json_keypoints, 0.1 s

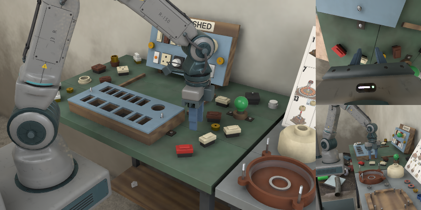R 401 -249 47, 0 1 -100, 96 27 0, 41. Camera -325 -735 565, 67 58 -47, 64 -77 -4
{"arm": {"points": [401.7, -249.6, 167.4, 371.9, -257.0, 47.5, 430.5, -240.7, 47.3]}}

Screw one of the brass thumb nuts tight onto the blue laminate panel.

{"arm": {"points": [429.2, -262.1, 169.3, 399.5, -269.5, 49.4, 458.0, -253.3, 49.3]}}
